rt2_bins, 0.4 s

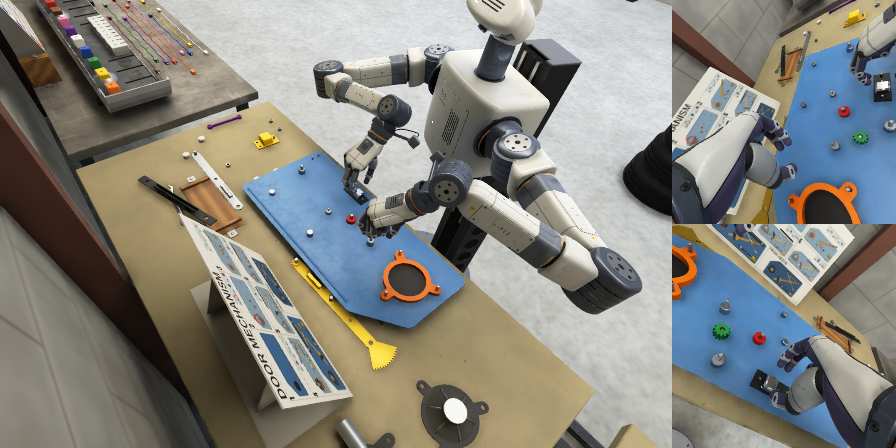R 388 59 79, 0 1 -100, 92 39 1, 37, tips 15 21 125, 24 72 126, 7 73 125, -10 40 66, -21 39 59. L 419 300 164, 0 0 -100, -91 42 0, 27, tips 15 -26 124, 24 -67 126, 6 -67 125, -10 -40 66, -21 -39 59. Base. Camera 685 777 826, -20 -60 -77, -97 24 6

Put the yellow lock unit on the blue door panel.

0 128 128 162 128 128 128 158 128 128 128 128 128 128 128 128 128 128 128 128 128 128 128 128 128 128 128 128 128 185 128 128 128 128 128 128 128 128 128 128 128 128 128 128 128 128 128 128
